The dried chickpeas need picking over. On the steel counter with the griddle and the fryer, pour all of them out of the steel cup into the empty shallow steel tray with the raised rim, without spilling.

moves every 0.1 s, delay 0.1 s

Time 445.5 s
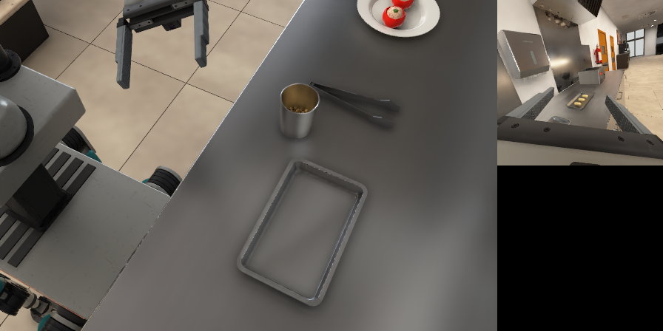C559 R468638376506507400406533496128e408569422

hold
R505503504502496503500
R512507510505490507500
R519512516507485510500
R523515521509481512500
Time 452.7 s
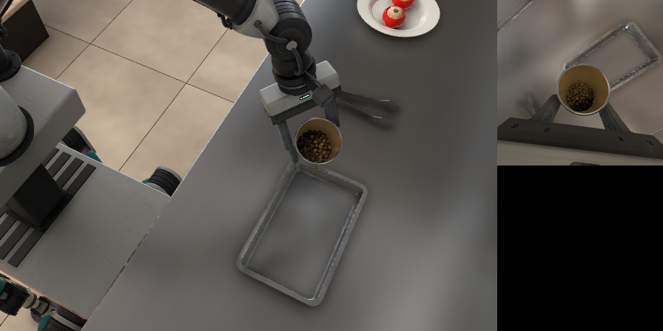C559 R535685370527595487409521465076e440573376

hold
hold
R501501501507502499500
R502502502515505498500
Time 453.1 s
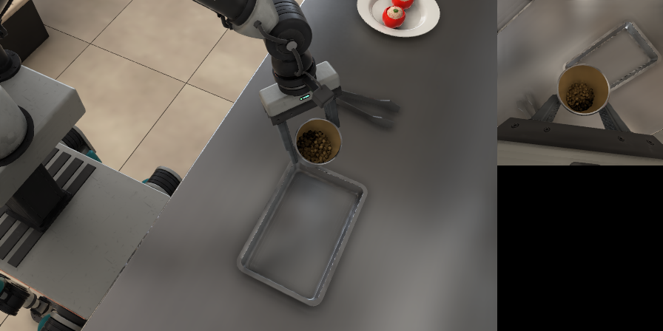C559 R535685370527595488409522465076e440573376

R504504502522506497500
R505504501524507497500
R506504500525507496500
R506504498525507495500
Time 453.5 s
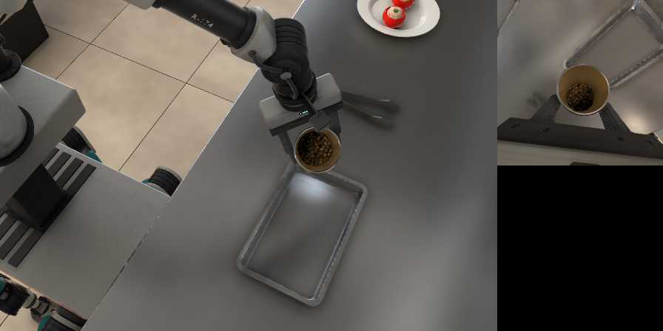C559 R536687371529595505408530476076e439574367

R506505496525507494500
R505506494525507494500
R505506494525507493500
R505505493525507493500
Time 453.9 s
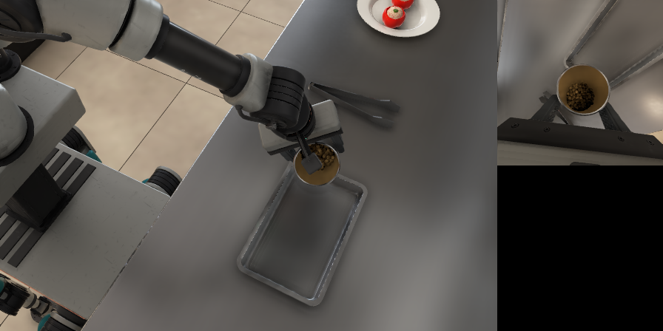C559 R538689370536589527408539492076e439577352

R505504492525507492500
R505504492525507492500
R504504492525507491500
R504504492524507491500
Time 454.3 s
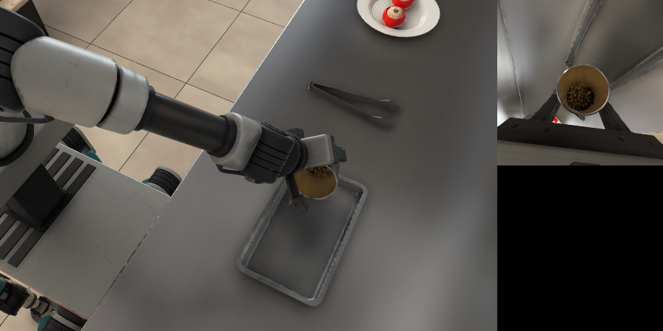C559 R539691368545576546412546510076e436585333

R504503492523506491500
R503502493521506491500
R502500493519505492500
R501498494517505492500
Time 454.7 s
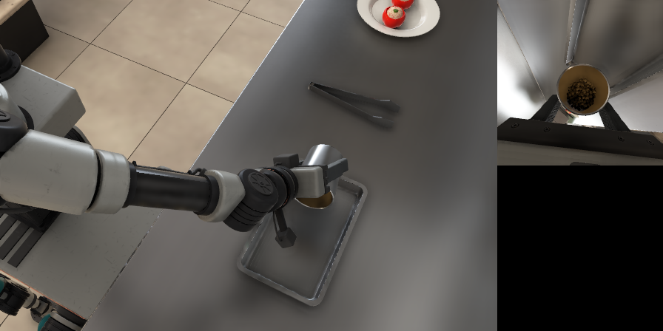C559 R541692365556557560418550529076e428603310

R501496494515504493500
R501494495513504494500
R501493495512504495500e485529480
R500493495511503495500
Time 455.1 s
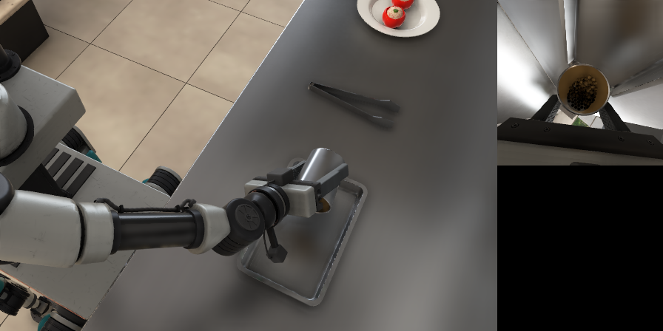C559 R541691363563544565423550541076e423615301

R499493495510503495500
R499493495509503495500
R499493496508503495500
R499493496508502496500
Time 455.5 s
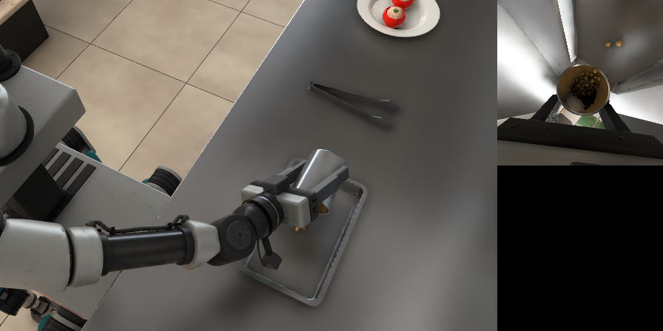C559 R541689362567534566427549548076e418623296

R499494496508502496500
R499494495508502496500
R499494496508501496500
R498494496508501496500
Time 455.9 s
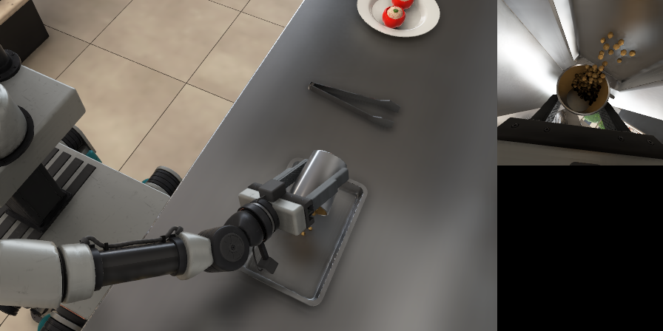C559 R541687361569526567430548553076e416628294

R498494496507500496500e489525493
R498494496507500496500e490526494
R498494496507500496500e491524495
R498493496507500496500e492521496
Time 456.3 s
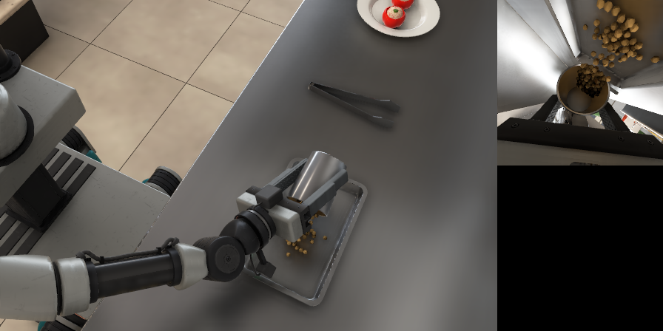C559 R540686359570518569432547557076e412635292

R498492497507500496500e493518496
R498491496506500496500
R498490496506500496500
R498488496506500496500
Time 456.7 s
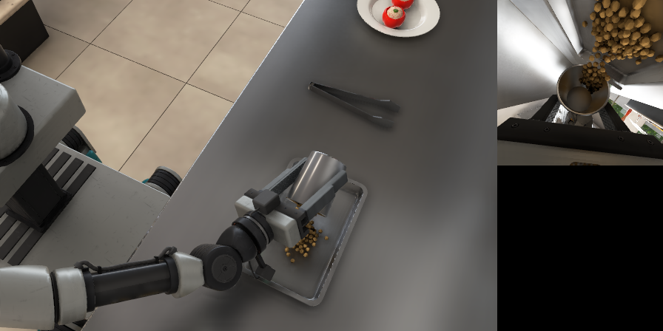C559 R539683358571510570434546560076e410641290

R498488496507500496500
R498488496507500497500
R498491497505500498500
hold
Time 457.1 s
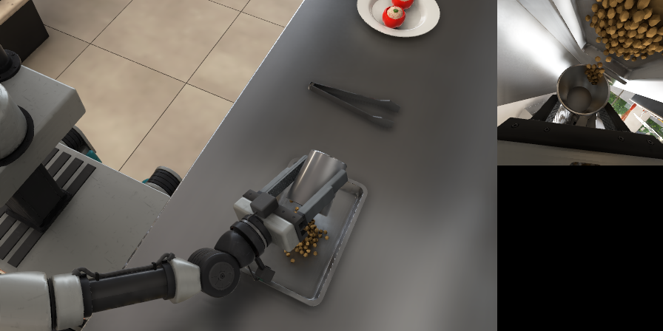C559 R539680357571503570436544563076e408645290

hold
hold
hold
hold
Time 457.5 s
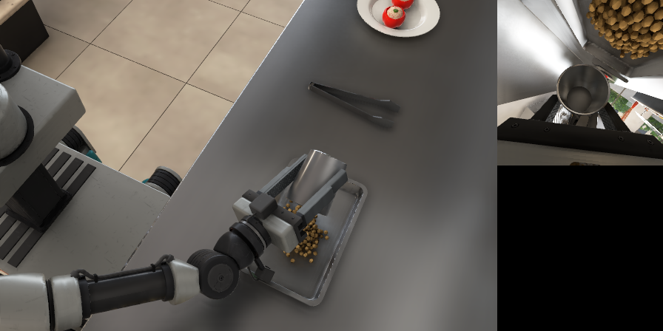C559 R538679357571501570436543564076e407646290

hold
hold
hold
hold
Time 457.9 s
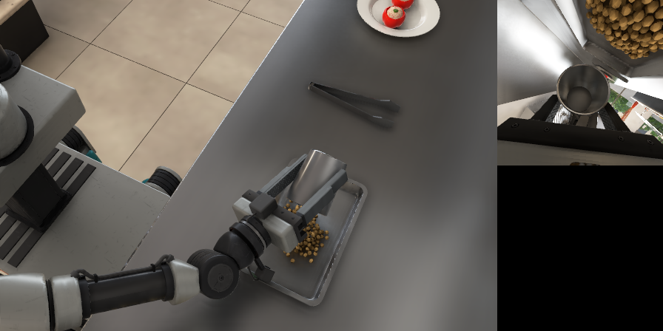C559 R538679357571501570436543564076e407646290

hold
R499501512493497499500
R497502524485495498500e508481502
R496503532478493498500e512471504
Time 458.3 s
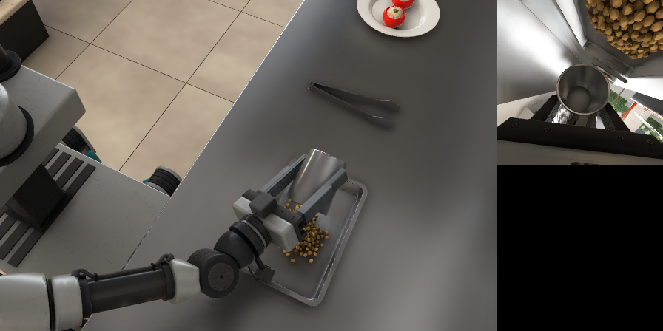C559 R538679360570505572435547560076e409644290

R495503532475492498500
R495504530474492498500
R495504529474492498500
R495505528474492498500
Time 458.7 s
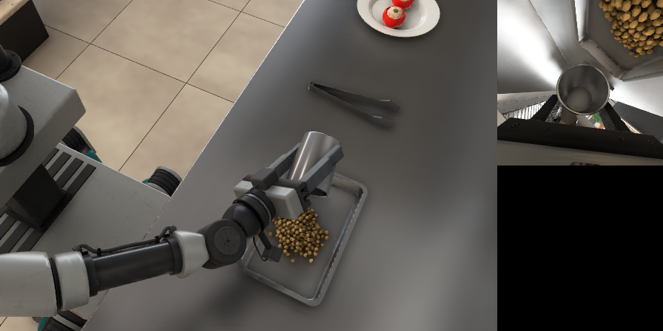C559 R537680368565521573432560542076e412636291

R496505527474492498500
R496505527474491498500
R496505526474492498500
R496505526474492498500
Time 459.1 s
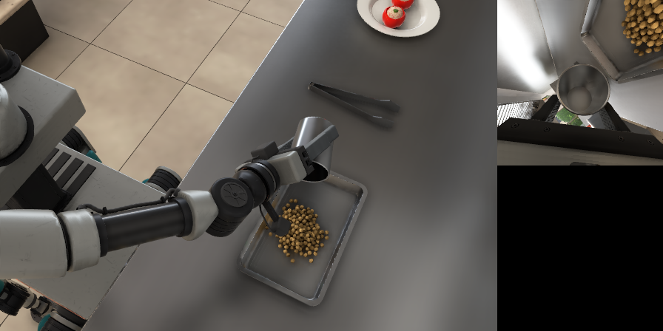C559 R536682378558542570431571515076e420615299

R495505525474492498500
R495505524474492498500
R496506523474492498500
R496506522474492498500
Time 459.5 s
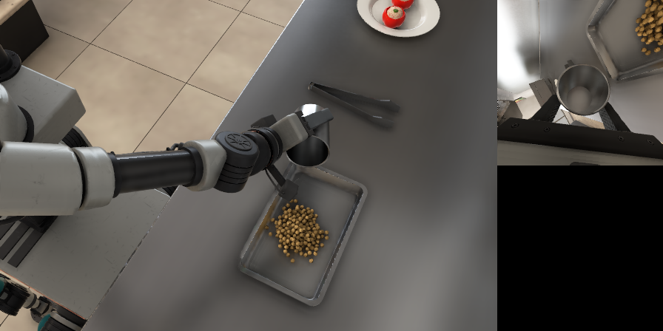C559 R534684385554557562432573492076e425602308

R497506521474492498500
R497506519474492498500
R497506518474492498500
R497506517474492498500
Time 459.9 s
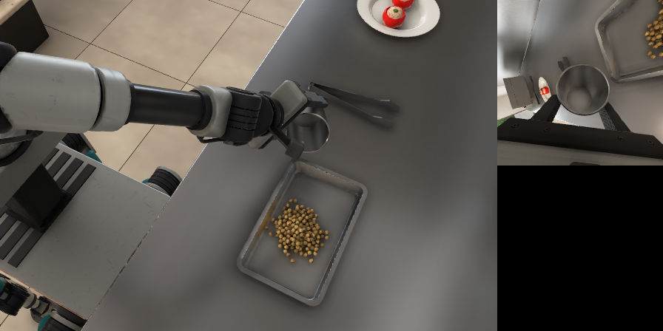C559 R533686391550571549435569467076e431586326

R497506516474492497500
R498506514474492497500
R498507513474492497500
R498507512474492498500
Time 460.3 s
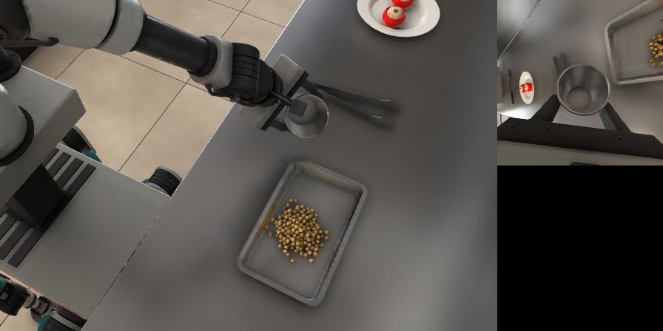C559 R533689396548581533441558443076e434575348

R498507511474492498500
R499506509474492498500
R499507508473492497500
R500507507473492497500
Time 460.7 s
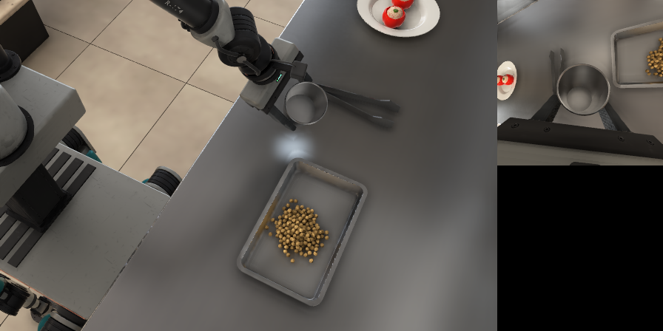C559 R532691400548587514448541425076e435570372

R500508506473492497500e491508584
R500509505474493497500
R500511505474493497500
R500517506476493497500
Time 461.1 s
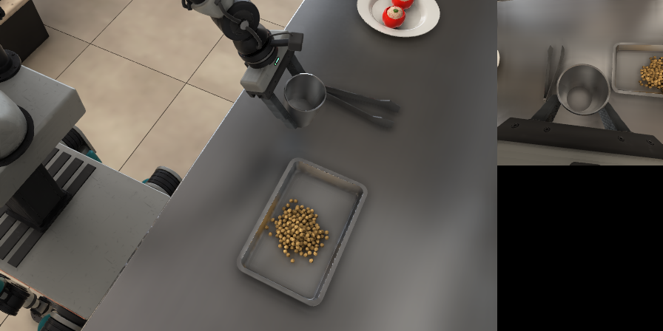C559 R532694402550587494456519412076e433571396

R500524507479494498500
R500529507486496498500
R500530505
R500527503
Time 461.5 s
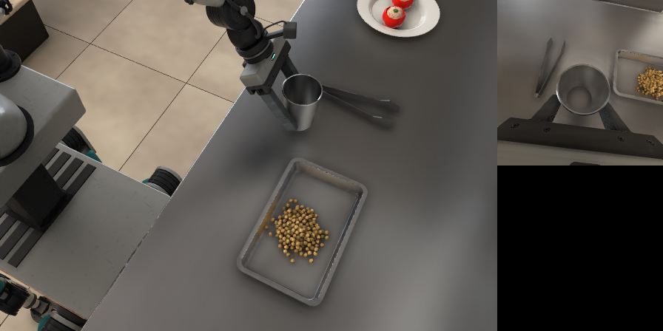C559 R532701404552583480461501408076e432580417

R499522501
R500514500
hold
R500503500
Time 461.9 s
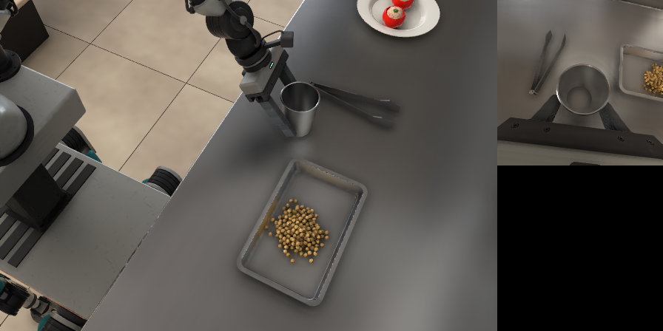C559 R532708404553582479462500408076e433585423

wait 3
R500500500500500500540
R500500500500500500540
R500500500500500500540
R500500500500500500540
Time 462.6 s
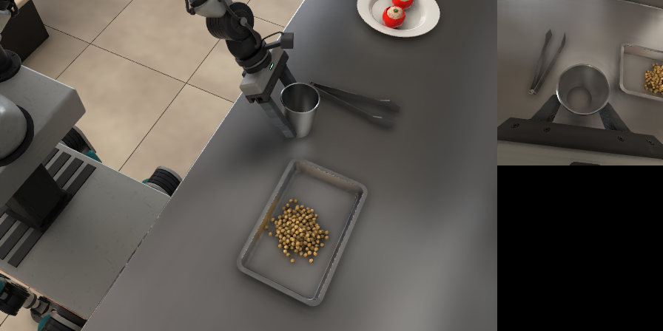C559 R532708404552582479462500408079e434586423

R500500500500500500540
R500500500500500500527
hold
hold
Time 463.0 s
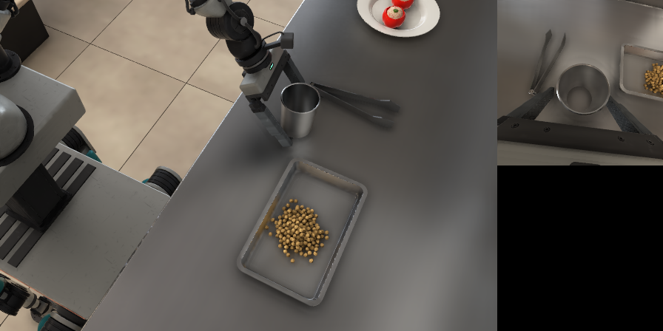C559 R532708404552582479462500408128e434586423

R496494501
R489483504
R480469508
R472456512
R467449513
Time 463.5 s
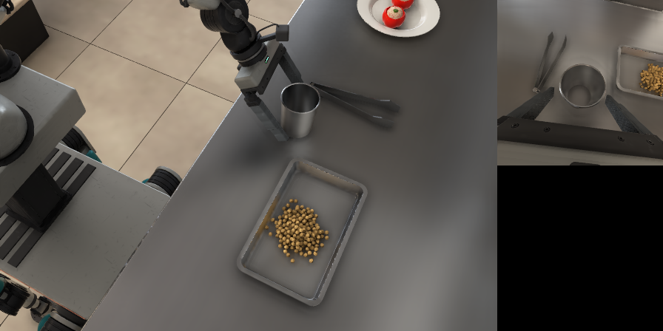C559 R528703406553582479462501408128e431583422

R464445514
R465447513
R468451512e456470484
R476462509
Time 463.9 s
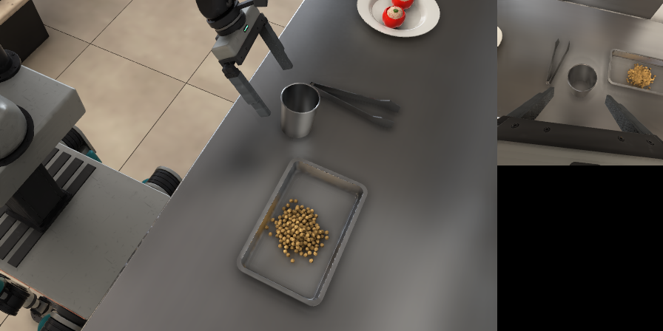C559 R518686410553582479462501407128e416571418

R485477506
hold
hold
hold
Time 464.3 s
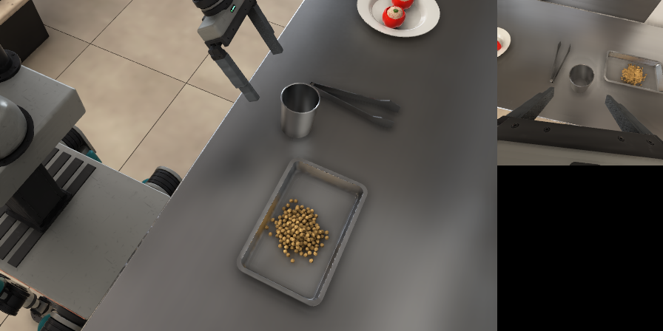C559 R513678412553582479462501408128e408565415

hold
hold
hold
hold
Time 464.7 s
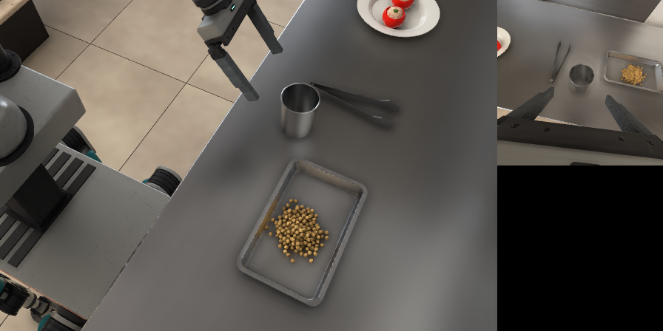C559 R513678412552582479462500408128e408565415

hold
hold
hold
hold
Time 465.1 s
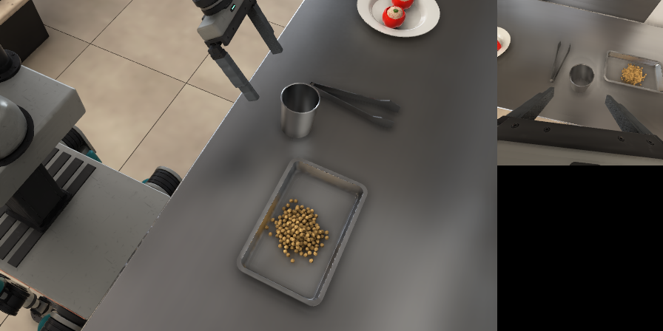C559 R513678412552582479462500408128e408565415

done
